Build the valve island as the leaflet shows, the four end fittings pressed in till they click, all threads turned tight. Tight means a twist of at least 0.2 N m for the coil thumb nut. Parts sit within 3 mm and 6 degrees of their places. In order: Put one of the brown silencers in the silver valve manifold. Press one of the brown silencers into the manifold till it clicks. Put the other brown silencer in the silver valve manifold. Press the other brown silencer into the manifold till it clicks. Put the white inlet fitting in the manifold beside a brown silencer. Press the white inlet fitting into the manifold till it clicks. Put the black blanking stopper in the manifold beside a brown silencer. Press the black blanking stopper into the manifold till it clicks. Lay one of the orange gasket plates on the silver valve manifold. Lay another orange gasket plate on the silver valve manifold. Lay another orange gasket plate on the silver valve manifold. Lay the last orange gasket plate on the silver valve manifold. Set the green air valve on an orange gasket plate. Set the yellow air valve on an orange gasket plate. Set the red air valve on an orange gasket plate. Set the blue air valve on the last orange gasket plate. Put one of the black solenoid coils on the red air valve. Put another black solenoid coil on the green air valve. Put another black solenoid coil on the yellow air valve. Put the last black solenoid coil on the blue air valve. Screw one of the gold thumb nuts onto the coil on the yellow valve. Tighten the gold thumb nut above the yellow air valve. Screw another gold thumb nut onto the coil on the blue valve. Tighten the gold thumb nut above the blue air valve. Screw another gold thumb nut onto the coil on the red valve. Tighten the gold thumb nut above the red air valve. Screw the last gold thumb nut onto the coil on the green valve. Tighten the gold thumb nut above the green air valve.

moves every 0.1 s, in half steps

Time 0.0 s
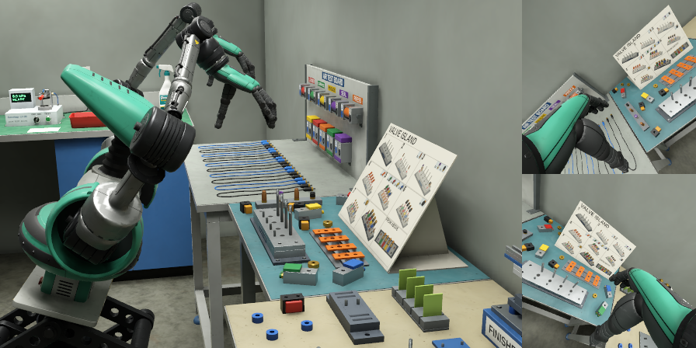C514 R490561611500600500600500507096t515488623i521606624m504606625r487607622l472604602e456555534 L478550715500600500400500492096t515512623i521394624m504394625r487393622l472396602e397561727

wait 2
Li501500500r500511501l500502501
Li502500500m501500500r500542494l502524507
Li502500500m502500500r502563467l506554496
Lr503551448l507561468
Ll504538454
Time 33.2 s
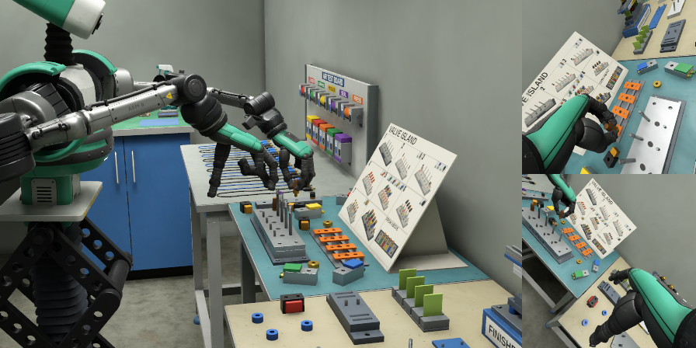C514 R490581547501600500591499542096t515488623i523606624m506606625r490540566l479539560e401547486 L520607638500600500409500541006t516465624i524445625m507444625r490457556l478458551e441554715

L494502384500492498500
L494514392498492498500
L494530403498492500500e535514432
L495550427500494500500e525518442
L496564454e516524456
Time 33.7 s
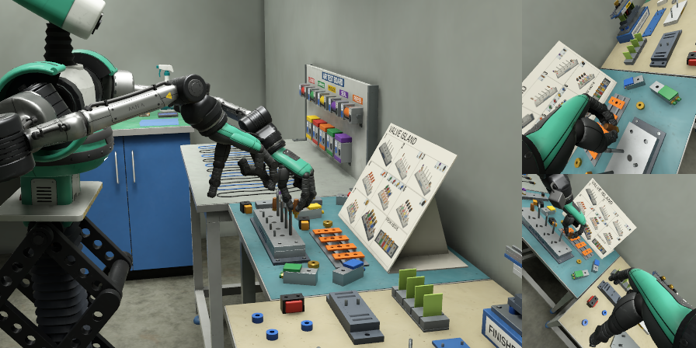C514 R490581547501600500591499542096t515488623i523606624m506606625r490540566l479539560e401547486 L519614615500600501407500536006t516465624i524445625m507444625r490457556l478458551e451557698

L498564479
L499550494
L500526500
L500510500
hold
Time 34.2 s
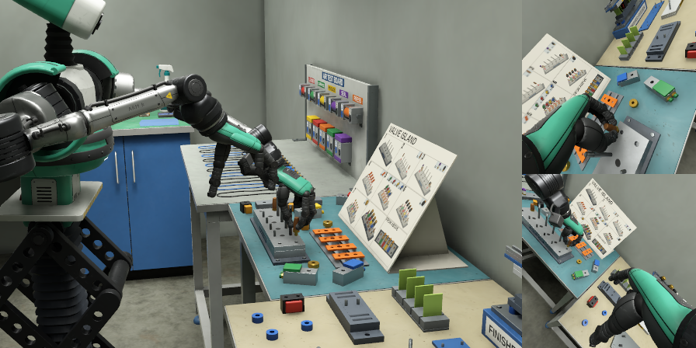C514 R490581547501600500591499542096t515488623i523606624m506606625r490540566l479539560e401547486 L519623613500600500407500536006t516465624i524445625m507444625r490457556l478458551e452562695

hold
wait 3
L496510499500498498500
L494518499499500494500
L494520499
L500510502
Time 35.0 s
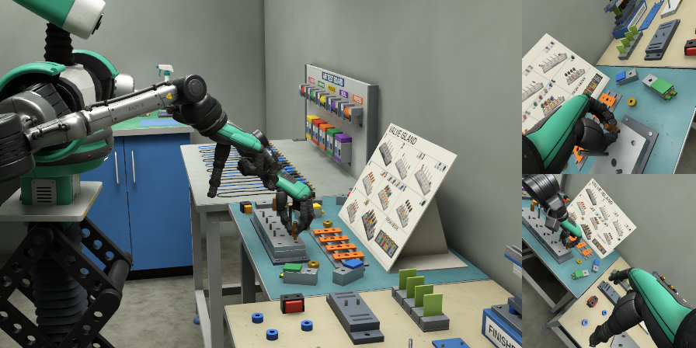C514 R490581547501600500591499542096t515488623i523606624m506606625r490540566l479539560e401547486 L518626613503600500407503536006t516465624i524445625m507444625r490457556l478458551e451564695

L502506502
L504506501
L504506501t500486495
L504506501
L500506502
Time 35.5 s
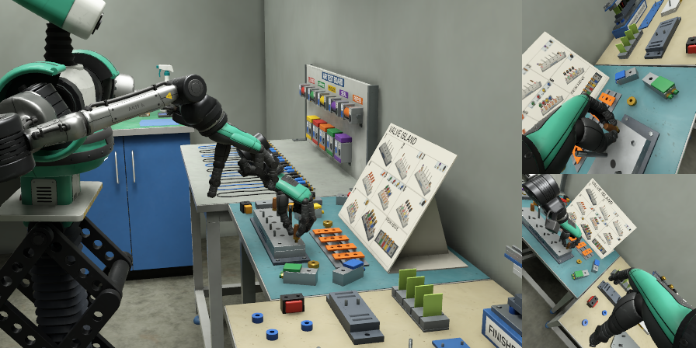C514 R490581547501600500591499542096t515488623i523606624m506606625r490540566l479539560e401547486 L519627613503600500407503536006t515465624i524445625m507444625r490457556l478458551e451564695

L498508500
L498508500
L498508500
hold
hold
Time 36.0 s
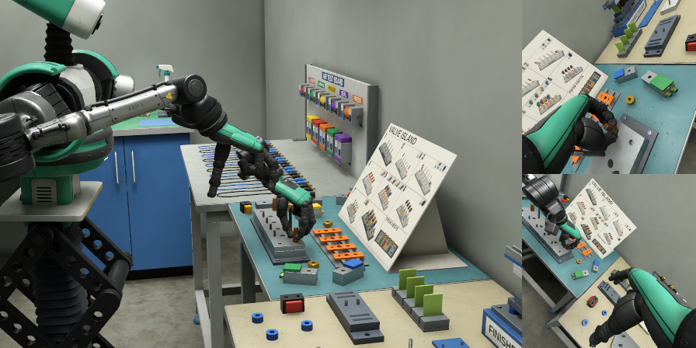C514 R490581547501600500591499542096t515488623i523606624m506606625r490540566l479539560e401547486 L518629613503600500407503536006t515465624i524445625m507443625r490457556l478458551e451565695

Lt500489496i499505498m499506497
Lt500496499i500502499m500502499
Lt500501500i500499500m500499500
Lt500501500i500499500
L500500500t500502500i500498500m500498500
Lt500502500i500498500m500498500
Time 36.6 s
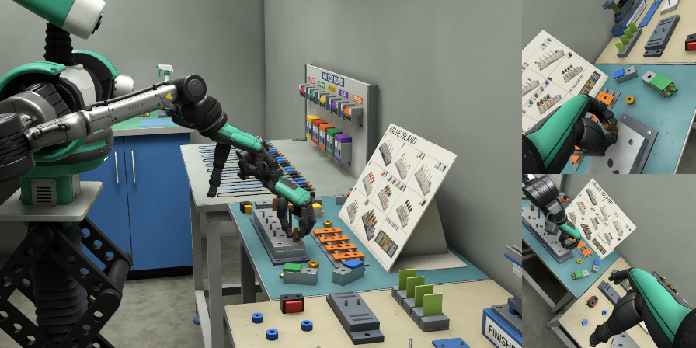C514 R490581547501600500591499542096t515488623i523606624m506606625r490540566l479539560e401547486 L518629613503600500407503536010t515467624i524443625m506442625r490457556l478458551e451565695

Lt500506500i500492500m500492500r500501501l500501501
Lt500510500i499487500m500488500r500503503
Lt500507500i500489500m500490500r500502506l501502505
Lm500495500r500501504l501501503
Lr500500503l500501503
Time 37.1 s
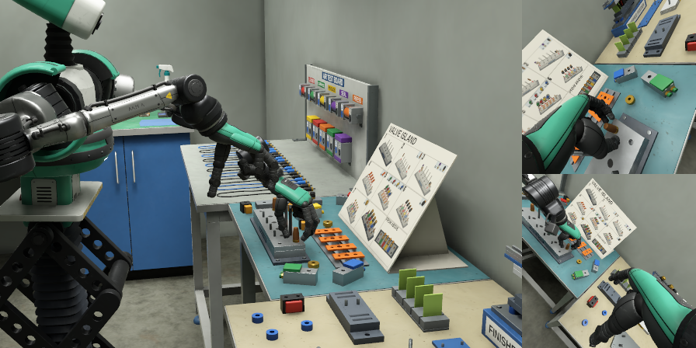C514 R490581547501600500591499542096t515488623i523606624m506606625r490540566l479539560e401547486 L518629613503600500407503536031t515476624i524430625m506430625r490460560l478460554e451565695

Lr500500502l500501504
Lr500500502
Lr500500502l501500503
Lr500500502
Lr500500502
L500496500r500500502l500500501
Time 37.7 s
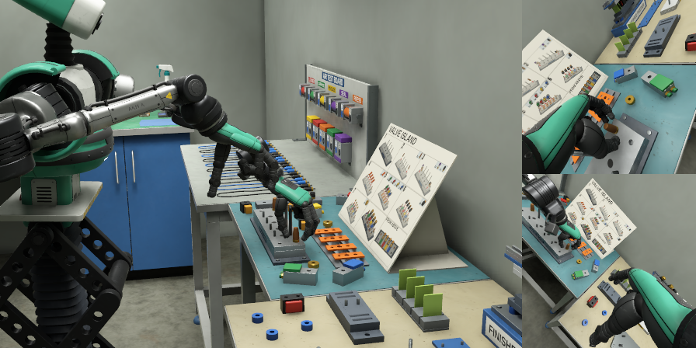C514 R490581547501600500591499542096t515488623i523606624m506606625r490540566l479539560e401547486 L518629613503600500407503536032t515476624i524429625m506430625r490460565l479461559e451565695

L500478500500500502500
L504460499
L513454497501500504500
L520464492
L527482489e513484476
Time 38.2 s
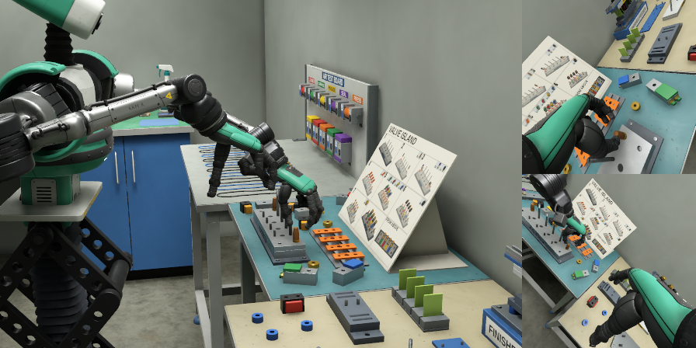C514 R490581547501600500591499542096t515488623i523606624m506606625r490540566l479539560e401547486 L521621612501600500407500536032t515476624i524429625m506430625r490460566l479461560e452562693

L529504490
L520518494
L509524498
L500532502500498500500t500500501
L499540504
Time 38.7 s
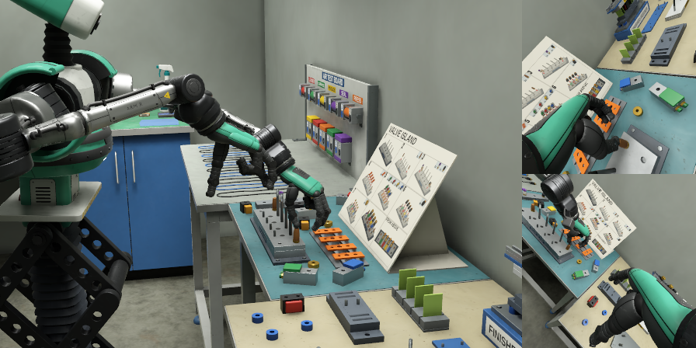C514 R489581547501600500591499542096t515488623i523606624m506606625r490540566l479539560e401548486 L524622610501600500406501535033t514477624i524429625m506430625r490460566l479461560e454562689

L501540504
L501538504
L501524504
L501508506t503499501
L494496507
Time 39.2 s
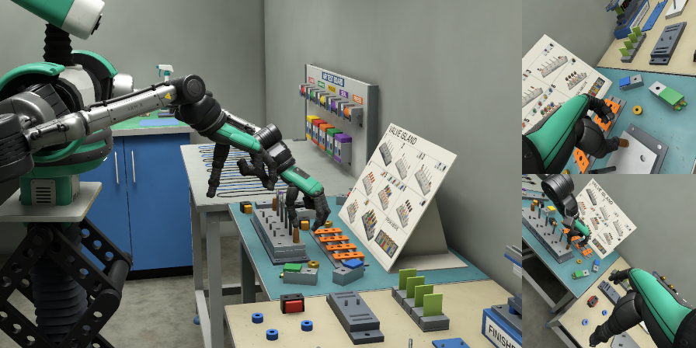C514 R489581547501600500591499542096t515488623i523606624m506606625r490540566l479539560e401548486 L524622611499600501406499535032t515476624i524429625m506430625r490460566l479461560e454562689

L484488509t503500501
L471492510
L467504511t500501500
L478524510t499500499
L491536504e495510503
